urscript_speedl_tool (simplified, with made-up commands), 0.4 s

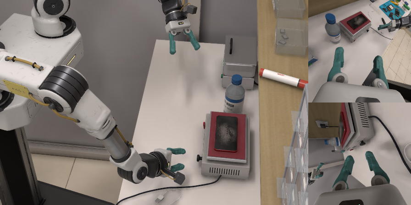R 59 1116 998, 66 47 59, -8 82 -56, 29. L 87 972 1345, 26 60 -75, -91 -11 -41, 72. Camera 1198, -1 67 74, 100 1 0

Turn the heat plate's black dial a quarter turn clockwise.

halt
